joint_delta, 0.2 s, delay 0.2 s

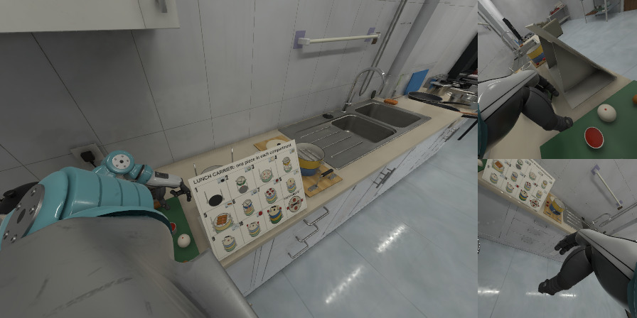R joints 90 76 -74 93 113 -73 -40, 462 -384 324, 0 0 -100, 57 82 0, 78, tips 15 0 124, 24 93 126, 6 93 126. L joints -48 26 61 119 91 -75 -42, 177 471 130, -1 -21 -98, -97 24 -5, 37, tips 15 -11 124, 15 -83 126, 7 -43 74. Torso joints 374. Base. Head 49 40. Camera 103 64 627, 50 58 -64, 75 -66 0

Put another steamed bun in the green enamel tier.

R500500500500500500500501t500500500i500500500m500501500 L485420408509499494307499t500500500i500500500m500500500 B500500500 E500500
